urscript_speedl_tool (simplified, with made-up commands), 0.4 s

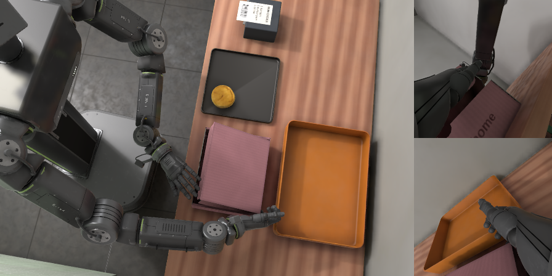R 176 1182 146, 41 25 88, 82 31 -48, 0, tips 54 80 67, 20 68 88, 4 71 93, -11 66 89, -27 56 76. L -52 1229 190, 63 59 -51, -29 78 55, 26, tips 47 -87 63, 22 -122 80, 3 -129 86, -14 -123 80, -34 -103 72. Base. Camera 1284, 0 96 27, 100 0 0

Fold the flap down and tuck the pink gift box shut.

right: speedl(in_tool([0.079, -0.063, -0.022, 0.22, -0.13, -0.03]), a=5)
right: rq_move(255)
right: set_thumb([0.000, 0.000, 0.000])
right: set_index([0.000, 0.000, 0.000])
right: set_middle([0.000, 0.000, 0.000])
right: set_ring([0.000, 0.000, 0.000])
right: set_little([-0.001, 0.003, 0.002])
left: speedl(in_tool([0.000, 0.001, -0.003, -0.04, 0.03, -0.02]), a=5)
left: rq_move(175)
left: set_thumb([0.000, 0.000, 0.000])
left: set_index([0.000, 0.000, 0.000])
left: set_middle([0.000, 0.000, 0.000])
left: set_ring([0.000, 0.001, 0.003])
left: set_little([0.003, -0.001, 0.000])
set_base([0.000, 0.000, 0.000])
